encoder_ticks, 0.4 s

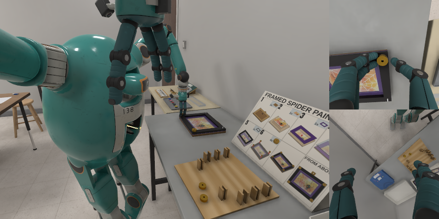R joints 95 81 -47 107 115 -115 -33, 370 -286 1195, 0 0 -100, 0 100 0, 126, tips 0 -75 146, 12 74 147, -12 74 147. L joints 36 117 -85 127 -100 31 145, 163 500 807, -1 -1 -100, -49 87 0, 29, tips 0 24 145, 12 -22 146, -12 -22 147. Torso joints 483. Base. Camera 529 -545 1264, -39 84 -37, 91 42 -1
3134,2965,1511,3265,3360,734,1670,126,0,-75,146,12,74,147,-12,74,147,2455,3382,1077,3494,909,2401,3697,29,0,24,145,12,-22,146,-12,-22,147,483,0,0,2048

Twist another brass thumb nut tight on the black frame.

3134,2965,1511,3265,3360,734,1670,126,0,-75,146,12,74,147,-12,74,147,2449,3381,1076,3496,895,2392,3972,29,0,23,146,12,-21,146,-12,-22,147,483,0,0,2048
